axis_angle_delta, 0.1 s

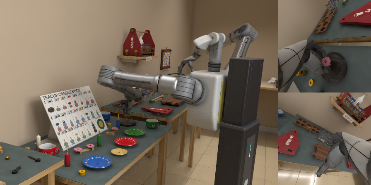R 503 -487 331, 0 0 -100, 100 0 0, 104, tips 9 -10 133, 25 112 135, 7 113 135, -11 113 131. L 652 -11 67, 0 0 -100, -87 49 0, 33, tips 14 -24 134, 26 -73 135, 7 -73 135, -11 -47 60. Base. Camera -585 1363 570, 63 -76 -19, -76 -65 5

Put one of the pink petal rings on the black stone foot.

right position: 0.0 0.0 0.0; rotation: -0.75 -0.67 0.00 0.1
left position: 0.0 0.1 -1.3; gripper: 1.8; thumb: 0.1 -1.9 -0.5; index: -0.2 1.0 -0.3; middle: 0.0 0.8 -0.3; ring: 0.0 0.1 0.0
base: 0.0 0.0 0.0
